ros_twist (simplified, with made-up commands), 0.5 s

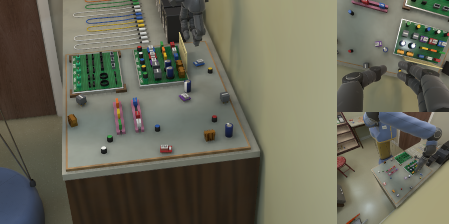R 942 -37 198, -1 0 -100, -32 95 0, 27, tips 0 -27 175, 15 22 177, -15 22 177. Base. Camera 878 -1715 1112, -1 81 -59, 100 0 -3

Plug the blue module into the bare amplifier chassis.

twist: {linear: {x: 0.043, y: 0.176, z: -0.134}, angular: {x: -0.01, y: -0.01, z: 0.14}}
gripper: {position: 0.028}
thumb: {thumb_x: 0.000, thumb_y: 0.004, thumb_z: 0.000}
index: {index_x: 0.000, index_y: 0.001, index_z: 0.000}
middle: {middle_x: 0.000, middle_y: 0.001, middle_z: 0.000}
cmd_vel: {linear: {x: 0.000, y: 0.000}, angular: {z: 0.000}}
